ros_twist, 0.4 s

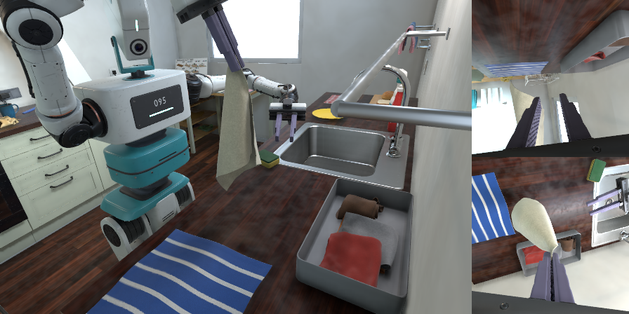R 475 -47 1363, 29 24 -93, 23 92 31, 2. L 477 207 1099, 33 -89 -31, 94 35 -1, 35. Base. Camera 823 -566 1444, -52 73 -44, 83 55 -6

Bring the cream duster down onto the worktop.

right_twist: {linear: {x: 0.000, y: -0.002, z: -0.005}, angular: {x: -0.28, y: -0.18, z: 0.63}}
right_gripper: {position: 0.000}
left_twist: {linear: {x: -0.010, y: -0.012, z: 0.001}, angular: {x: -0.07, y: -0.02, z: -0.07}}
left_gripper: {position: 0.035}
cmd_vel: {linear: {x: 0.000, y: 0.000}, angular: {z: 0.000}}
